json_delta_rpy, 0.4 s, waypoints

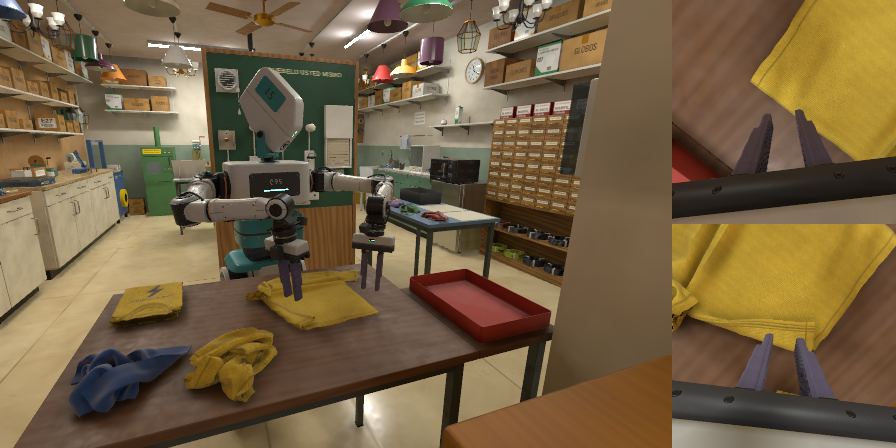R 561 -108 884, -1 11 -99, 93 36 3, 32. L 576 154 858, 9 -12 -99, -76 -65 0, 33. Base. Camera 1383 -437 1306, -84 48 -24, 50 87 0

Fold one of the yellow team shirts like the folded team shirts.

{"right": {"position": {"x": 30.6, "y": 22.1, "z": -15.3}, "rotation": {"roll": -3.7, "pitch": -1.5, "yaw": 5.0}}, "left": {"position": {"x": 48.2, "y": -17.4, "z": -5.8}, "rotation": {"roll": -2.3, "pitch": 0.6, "yaw": 26.6}}}
